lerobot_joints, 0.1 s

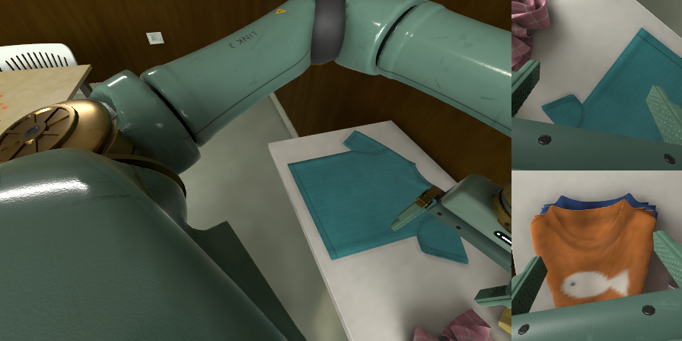R joints -3 136 -19 143 104 -38 59, 306 -363 870, 0 0 -100, 0 100 0, 110. L joints 113 10 -90 105 -114 108 -120, 411 -21 964, 0 0 -100, 0 100 0, 110. Torso joints 237. Base. Head 55 52. Camera 153 61 1264, 35 50 -79, 82 -57 0
{"right_j1.pos": -3.0, "right_j2.pos": 136.4, "right_j3.pos": -19.3, "right_j4.pos": 143.4, "right_j5.pos": 103.9, "right_j6.pos": -37.9, "right_j7.pos": 59.1, "right_grip.pos": 100, "left_j1.pos": 113.0, "left_j2.pos": 10.2, "left_j3.pos": -90.2, "left_j4.pos": 104.5, "left_j5.pos": -114.0, "left_j6.pos": 108.1, "left_j7.pos": -120.3, "left_grip.pos": 100, "t1.pos": 237.2, "forward.pos": 0.0, "left.pos": 0.0, "turn_left.pos": 0.0, "pan.pos": 54.9, "tilt.pos": 52.1}

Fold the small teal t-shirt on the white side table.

{"right_j1.pos": -3.2, "right_j2.pos": 136.6, "right_j3.pos": -18.9, "right_j4.pos": 143.5, "right_j5.pos": 104.0, "right_j6.pos": -38.0, "right_j7.pos": 59.5, "right_grip.pos": 100, "left_j1.pos": 112.9, "left_j2.pos": 10.5, "left_j3.pos": -90.2, "left_j4.pos": 104.7, "left_j5.pos": -114.0, "left_j6.pos": 108.0, "left_j7.pos": -120.3, "left_grip.pos": 100, "t1.pos": 237.1, "forward.pos": 12.8, "left.pos": 40.2, "turn_left.pos": -2.6, "pan.pos": 54.9, "tilt.pos": 52.0}
